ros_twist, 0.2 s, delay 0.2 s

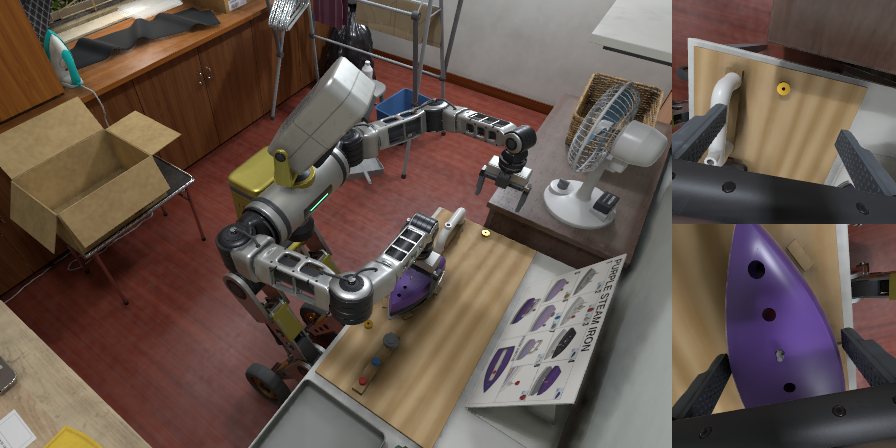R 366 76 67, 0 0 -100, -100 2 0, 110. L 462 394 171, 0 0 -100, 100 -2 0, 110. Base. Camera 602 -630 1065, -39 56 -74, 82 57 0

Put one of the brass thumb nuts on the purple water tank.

right_twist: {linear: {x: -0.027, y: -0.130, z: 0.179}, angular: {x: 0.00, y: 0.00, z: 0.95}}
right_gripper: {position: 0.110}
left_twist: {linear: {x: 0.000, y: 0.000, z: 0.000}, angular: {x: 0.00, y: 0.00, z: 0.00}}
left_gripper: {position: 0.110}
cmd_vel: {linear: {x: 0.000, y: 0.000}, angular: {z: 0.00}}
